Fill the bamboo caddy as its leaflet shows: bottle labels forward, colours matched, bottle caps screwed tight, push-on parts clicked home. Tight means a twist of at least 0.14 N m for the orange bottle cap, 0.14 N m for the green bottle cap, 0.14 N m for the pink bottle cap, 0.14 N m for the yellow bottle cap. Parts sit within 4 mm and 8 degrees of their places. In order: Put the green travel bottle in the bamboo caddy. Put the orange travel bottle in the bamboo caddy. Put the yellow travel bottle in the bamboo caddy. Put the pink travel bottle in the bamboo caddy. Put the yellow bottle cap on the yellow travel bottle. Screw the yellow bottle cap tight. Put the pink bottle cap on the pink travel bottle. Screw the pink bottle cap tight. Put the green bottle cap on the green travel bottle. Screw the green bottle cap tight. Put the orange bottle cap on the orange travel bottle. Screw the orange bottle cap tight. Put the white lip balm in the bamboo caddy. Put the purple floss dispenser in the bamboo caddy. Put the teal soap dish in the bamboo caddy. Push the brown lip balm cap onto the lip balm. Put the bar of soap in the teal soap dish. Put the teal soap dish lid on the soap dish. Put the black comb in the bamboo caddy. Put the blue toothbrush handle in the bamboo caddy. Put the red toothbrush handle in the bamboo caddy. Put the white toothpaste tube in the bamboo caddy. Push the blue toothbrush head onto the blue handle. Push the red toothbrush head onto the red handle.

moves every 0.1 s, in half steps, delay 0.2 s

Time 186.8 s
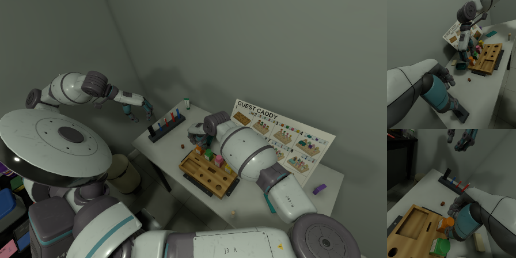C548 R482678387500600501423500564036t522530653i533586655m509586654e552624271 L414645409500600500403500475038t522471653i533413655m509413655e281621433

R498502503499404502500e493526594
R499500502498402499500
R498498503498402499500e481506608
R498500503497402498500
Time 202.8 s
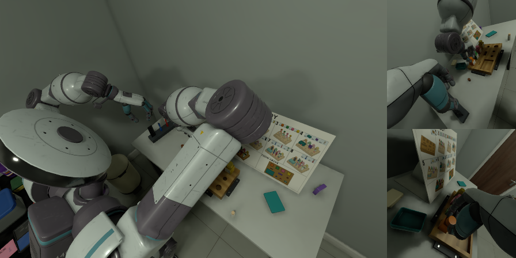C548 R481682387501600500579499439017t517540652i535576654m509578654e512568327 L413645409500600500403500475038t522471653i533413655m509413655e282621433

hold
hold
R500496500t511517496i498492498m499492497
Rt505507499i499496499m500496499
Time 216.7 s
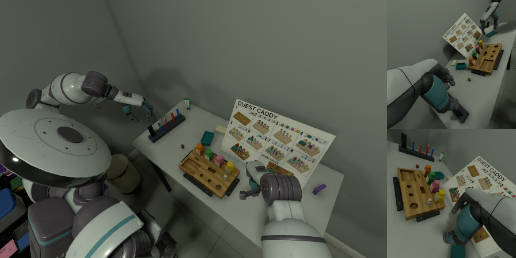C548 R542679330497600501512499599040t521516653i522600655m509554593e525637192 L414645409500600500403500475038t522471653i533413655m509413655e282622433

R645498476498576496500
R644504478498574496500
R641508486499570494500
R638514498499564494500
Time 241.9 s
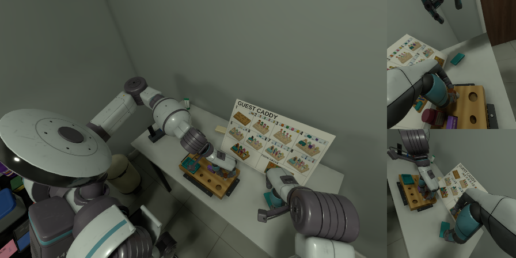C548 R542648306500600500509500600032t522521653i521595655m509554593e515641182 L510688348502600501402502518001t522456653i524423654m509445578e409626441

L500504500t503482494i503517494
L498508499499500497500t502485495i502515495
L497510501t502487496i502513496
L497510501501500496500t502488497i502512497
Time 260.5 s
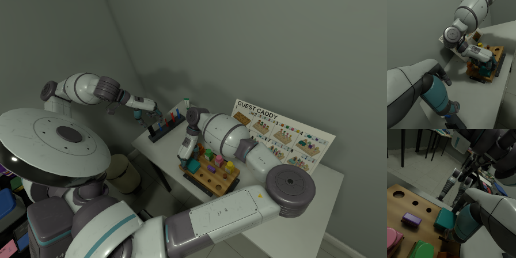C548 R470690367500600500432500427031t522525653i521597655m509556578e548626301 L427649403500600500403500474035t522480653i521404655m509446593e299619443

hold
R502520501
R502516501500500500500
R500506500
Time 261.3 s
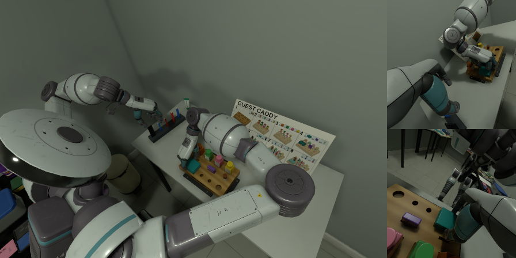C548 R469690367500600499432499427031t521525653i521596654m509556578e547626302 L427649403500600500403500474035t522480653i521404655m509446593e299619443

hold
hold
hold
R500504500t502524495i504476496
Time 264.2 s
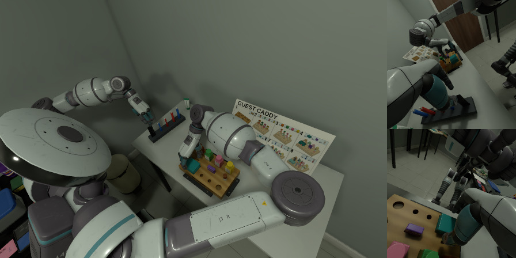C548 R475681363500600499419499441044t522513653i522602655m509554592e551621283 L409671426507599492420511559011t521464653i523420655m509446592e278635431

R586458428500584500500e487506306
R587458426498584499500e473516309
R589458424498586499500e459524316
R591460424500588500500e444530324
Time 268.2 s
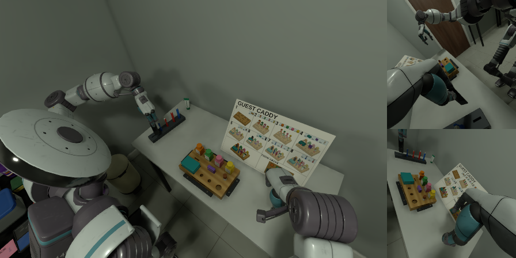C548 R542649307501600500509500600044t522513653i522602655m509554592e515641182 L425663414503600493444508583000t521452653i525432655m509445580e307631448

R498500499502500501500 L603500424501564503500e692482536
L601506423499562502500e696494520
L601514423499562502500e694504504
L601520423499562502500e691512490
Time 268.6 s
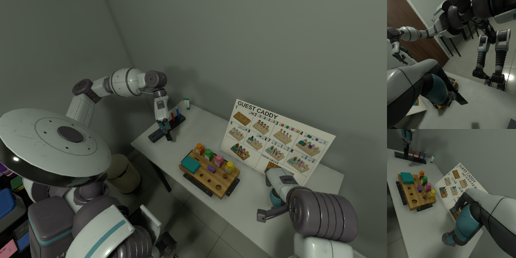C548 R542649307500600500509500600044t522513653i522602655m509554592e515641182 L446663399498600493487507599000t521452653i525432655m509445579e346628456

L603528424497562501500e694516472
L599532427497560501500e684518459
L580524438498548499500e647510456
R500500500 L553518456500534500500e601508464
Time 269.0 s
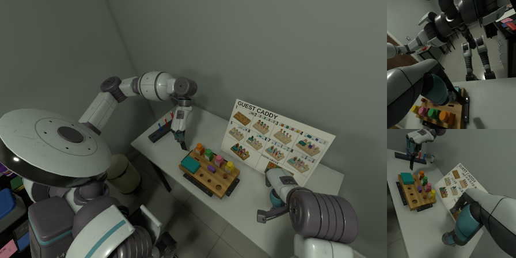C548 R542649307500600500509500600044t522513653i522602655m509554592e515641182 L467668384494599492530510595000t521452653i525432655m509445579e386631451

L525508481501518498500
L508504496
hold
hold
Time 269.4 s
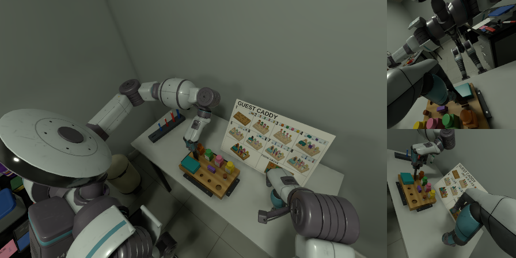C548 R543649307500600501509499600044t522513653i522602655m509554592e515641182 L476671376492599493550510586000t521452653i525432655m509445578e399632446

L502502504497496501500t502488497
L503506507494492501500
L502510508494492501500
L501512506
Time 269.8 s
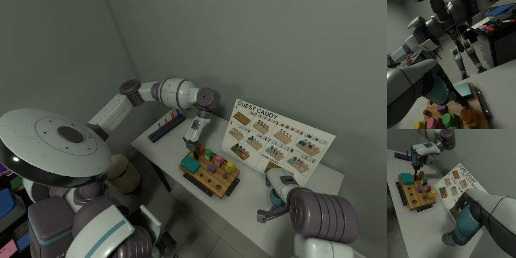C548 R542649307500600501509499600044t522513653i522602655m509554592e515641182 L477671376492599492549511587000t521451653i525432655m509445578e398633447

L501512503498498499500
L500514500
L500510500
hold
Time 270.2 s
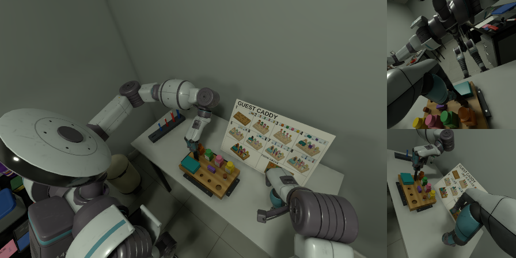C548 R542649307500600501509499600044t522513653i522602655m509554592e515641182 L477673377493599489546513588000t521451653i524431655m509445578e397635447

hold
hold
L500516500t503492498i501510497
L500526500t501497499i500503499e500508500
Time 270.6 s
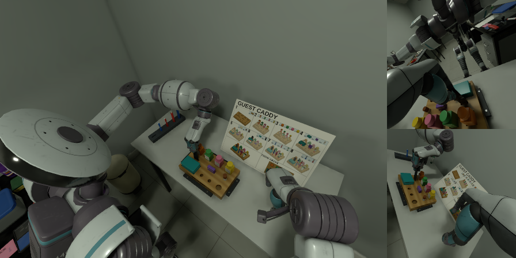C548 R542649307500600501509499600044t522513653i522602655m509554592e515641182 L477674377493599489546513588000t520451653i525432655m509445578e397636447

L500532500t500501500i500499500e500510500
L502526501
L500516500i500499500
Lt500501500
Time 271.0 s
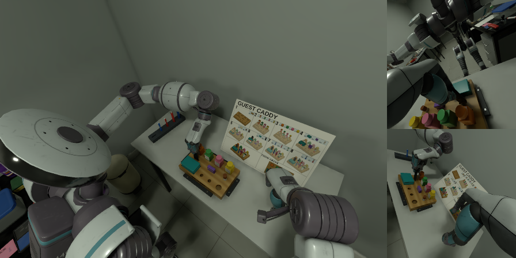C548 R542649307500600501509499600044t522513653i522602655m509554592e515641182 L477678377493599489546513588000t520452654i524430656m509445578e397638447

Lt500503500i499497500
L500498500t501507499i499494499m500502504
L500482500t501507499m500503507
L500466500t501504500m500499510
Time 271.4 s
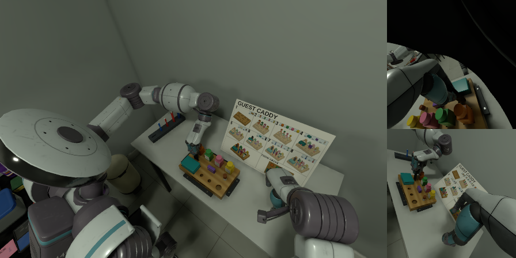C548 R542649307500600501509499600044t522513653i522602655m509554592e515641182 L477679377493599489546513588000t520455654i524428655m509445578e397638447

L500454500m500500506e500474500
L500456500e504472498
L500472500m500500503
hold
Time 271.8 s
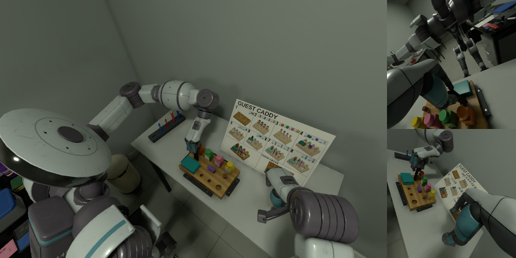C548 R542649307500600501509499600044t522513653i522602655m509554592e515641182 L477672377493599489546513588005t521460653i524424655m509446588e397634447

Lm500500503
Lm500500503
L499500502499498502500t501502500i500498500
L494500516502492501500t500506500i499495500
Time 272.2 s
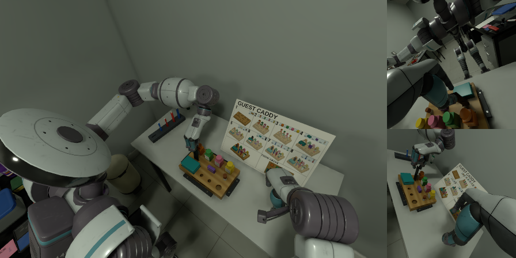C548 R542649307500600501509499600044t522513653i522602655m509554592e515641182 L477670377493599489546513588005t521460653i524424655m509446591e397633447

L487500537503480502500t500509500i499492500
L475500570506462502500t500510500i499490500e415490530
L464500601506446502500e382490537
L456500620508436503500e364490535
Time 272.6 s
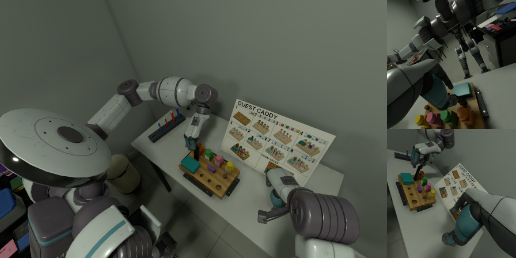C548 R543649306500600501509499600044t522513653i522602655m509554592e515641182 L475670382492599490537512592015t521467653i523417655m509446593e389633450

L455500626508432503500e355490526
L456500627507430500500e356488517
L455500629507430500500e362488509
L454502628507430500500e369494502
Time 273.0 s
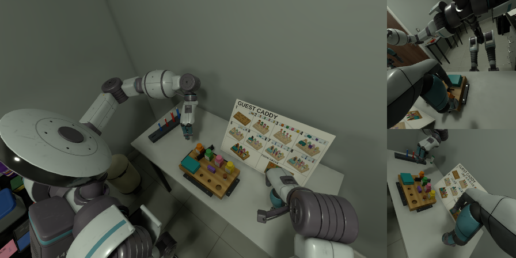C548 R542649307500600501509499600044t522513653i522602655m509554592e515641182 L467670406494600493492507599022t521472653i522412655m509446593e361630456

L455500629507430500500e376494495
L455502629508430498500e385490489
L455500626508432498500e393488484
L456500620508434498500
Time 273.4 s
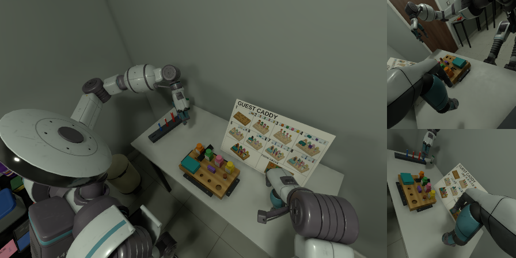C548 R542649307500600501509499600044t522513653i522602655m509554592e515641182 L458671433497600495445502584023t521472653i522412655m509446593e336629455

L462500612507438497500
L471502587505452496500
L481502557504470498500
L492500526503486499500
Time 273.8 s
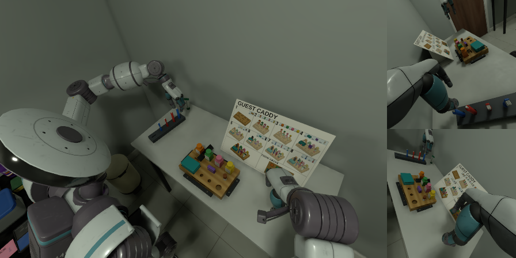C548 R542649307500600501509499600044t522513653i522602655m509554592e515641182 L449671457499600498414500551023t521472653i522412655m509446593e320628452

hold
hold
hold
R493500514496496499500t500502500i500499500
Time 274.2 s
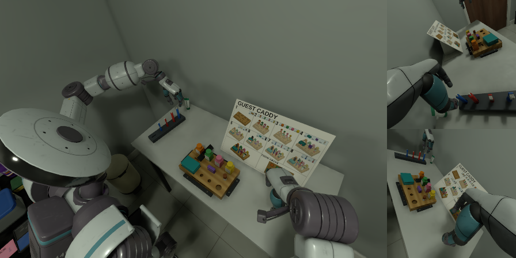C548 R542649307500600501509499600044t522513653i522602655m509554592e515641182 L448671462500600499410500543023t521472653i522412655m509446593e318628451

R485500531492494497500t500505500i500495500
R470500559486488496500t500508500i500492500
R458500585480482494500t499510500i500490500
R449500603476478493500t500511500i501489500
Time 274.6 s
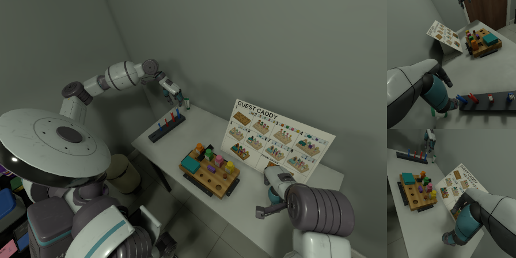C548 R541649310501600497506503600040t522516653i522599655m509554592e520638187 L448671462500600500410500543023t521472653i522412655m509446593e318628451

R445502608473478494500t500510500i501489500
R445500608472478496500t500509500i500495500e583442646
R444500609473478497500t500503500i500495500e572436656 Le496492499
R445500608472478498500t500503500i500496500e559436661
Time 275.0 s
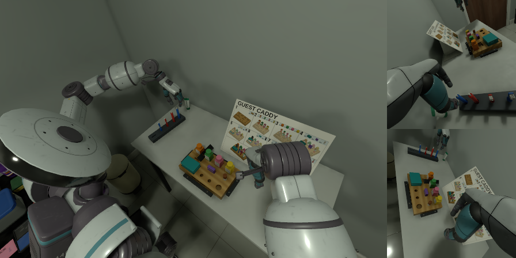C548 R531649330507598480492521598021t521529653i523586655m509554592e539626214 L448671462500600500410500543023t521472653i522412655m509446593e318629451

R444502607472478498500t500501500i500498500e546444665
R444504607472478498500t501506499i501495499m500500499e533450671
R445504608471478500500t500503500i500499500m500500501e520454672
R448514604473480501500t500503499i500497499m500501500e508466669
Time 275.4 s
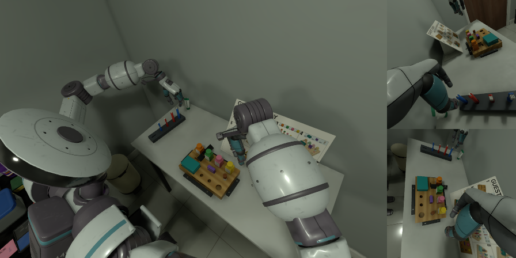C548 R520649351513592462478540589015t521532653i523582655m509554592e549614248 L448671462500600500410500543023t521472653i522412655m509446593e318627451

R449526598474482502500t500499500i500501500m500500501e498476655
R454550587476484503500t500499500
R459566581477486502500
R461578577479486503500 L500500500
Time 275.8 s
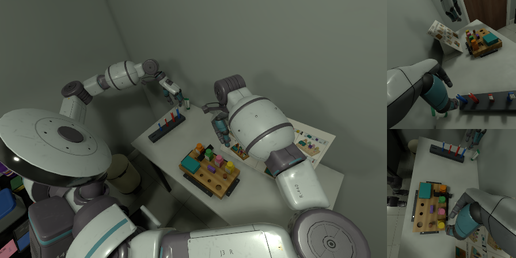C548 R510651369518584448467554577011t522536653i523580654m509554592e549609273 L448671462500600500410500543023t521472653i522412655m509446593e318627451

R460582574479486503500e478524620
R460584574479488503500e473526617
R460582574481488504500e467534615
R462578571481490504500e462540612
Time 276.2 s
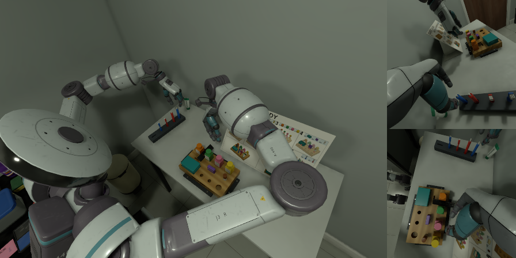C548 R502665384522575437459565563012t522535653i523581654m509554593e546613300 L448671462500600500410500543023t521472653i522412655m509446593e318628451

R467576564483490503500e461538599
R475556548486492503500
R485536531492494502500
R493514514
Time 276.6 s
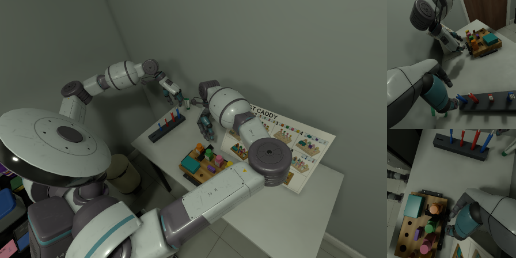C548 R495681399525565428452573550012t522535653i523581654m509554593e538620323 L448671462500600500410500543023t521472653i522412655m509446593e318627451

R498504503
hold
hold
R502506494
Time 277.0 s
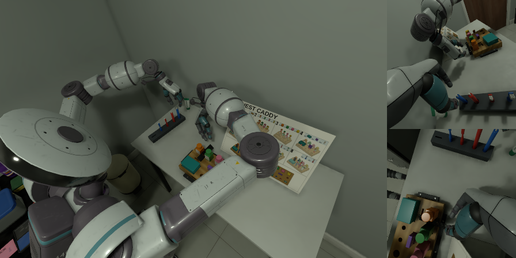C548 R493686403526562426451574545012t522535653i523581654m509554593e535623329 L448671462500600500410500543023t521472653i522412655m509446593e318627451

R504514483
R508522474499502502500
R510524471
R510526471
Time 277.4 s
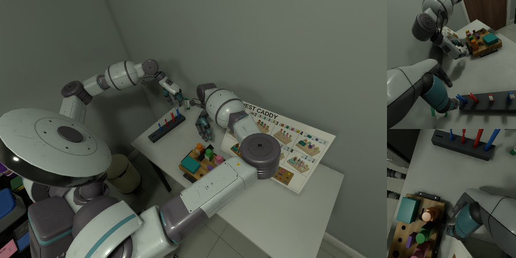C548 R493688401526563426451574546012t522535653i523581654m509554593e537625327 L448671462500600500410500543023t521472653i522412655m509446593e318627451

R510522473
R507518478
R504514483e507500486
hold
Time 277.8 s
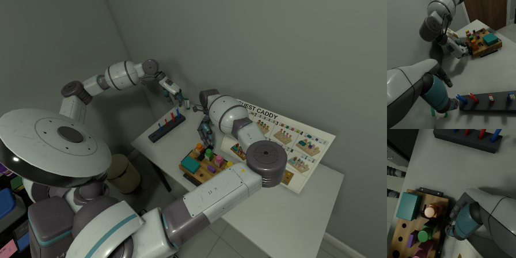C548 R495692395525562426451574546012t522535653i523581654m509554593e540627322 L448671462500600500410500543023t521472653i522412655m509446593e318627451

hold
R500500500
hold
Rt500501500
Rt500504500i500497500
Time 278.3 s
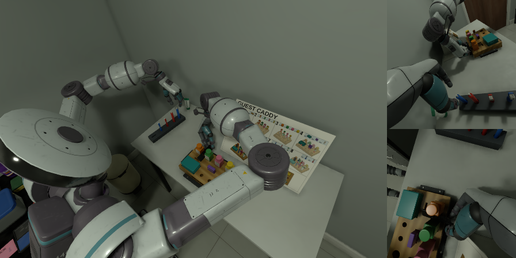C548 R496694393525562426451574546012t522535653i523581654m509554593e540627321 L448671462500600500410500543023t521472653i522412655m509446593e318627451

hold
Rt500504500i500497500
Rt499503500i500497500
Rt499503500i500497500
Rt500503500i501496500
Rt500504500i500496500
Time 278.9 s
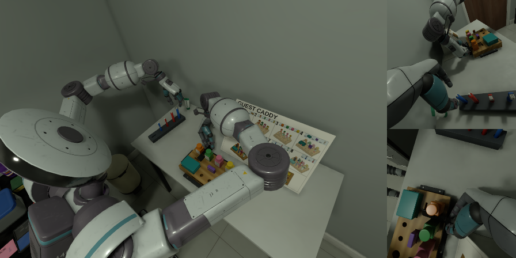C548 R496694393525562426451574546005t521540653i524577655m509554593e540627321 L448671462500600500410500543023t521472653i522412655m509446593e318627451

Rt500504500i500496500
Rt500504500i500496500
Rt500504500i500496500
Rt500504500i500496500
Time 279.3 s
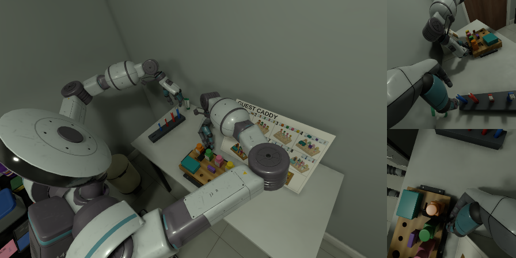C548 R496694393525562426451574546000t521545653i524572655m509554593e540627321 L448671462500600500410500543023t521472653i522412655m509446593e318627451

Rt500502500i501496500
Rt500502499i500497499m500500499
Rt501508497i501492497m500500497
Rt502514495i502487495m500499496
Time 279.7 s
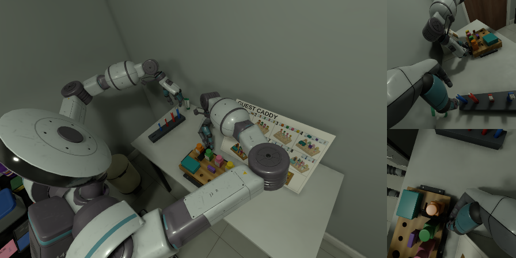C548 R496694393525562426451574546000t521547654i525569655m509554593e540627321 L448671462500600500410500543023t521472653i522412655m509446593e318627451

Rt501514495i502487495m500500496
Rt501514495i502487495m500500496
Rm500500496
Rm500500496
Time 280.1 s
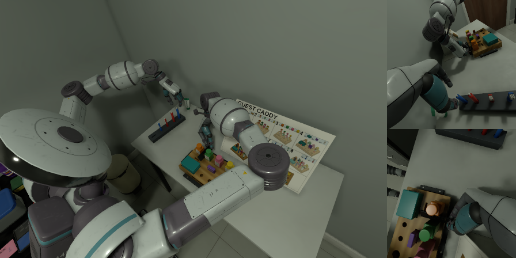C548 R496694393525562426451574546000t521548652i525568654m509554588e540627321 L448671462500600500410500543023t521472653i522412655m509446593e318627451

Rm500500496
hold
Rt502514495m500500496
hold
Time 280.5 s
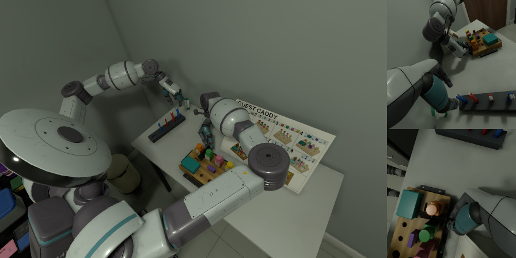C548 R496694393525562426451574546000t521548652i525568654m509554583e540627321 L448671462500600500410500543023t521472653i522412655m509446593e318627451

hold
R501496498506500506500m500502498
R503492499511500512500
R505486496517500521500
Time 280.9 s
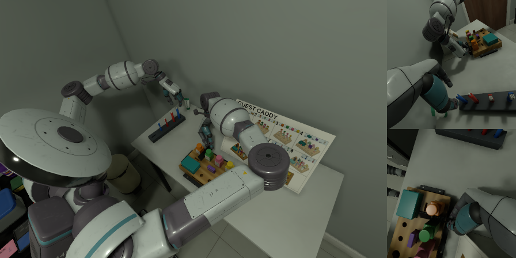C548 R496694393525563426450574546000t521548652i525568654m509554580e541627320 L448671462500600500410500543023t521472653i522412655m509446593e318627451

R503480495524500525500
R503466492522500524500
R502450494515500517500e515494459
R496436495508500510500e507474476
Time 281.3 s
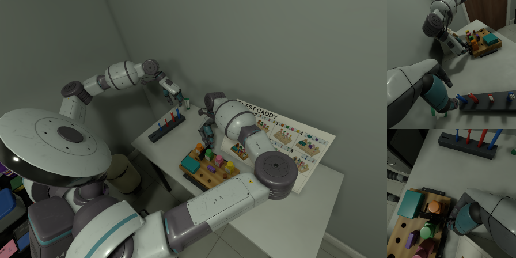C548 R496692393517573434442561553000t521548652i525568654m509556579e544630313 L448671462500600500410500543023t521472653i522412655m509446593e318627451

R493428496507498504500e503470485
R491430492513490506500e504474479
R489442483522480510500
R489450481533470515500
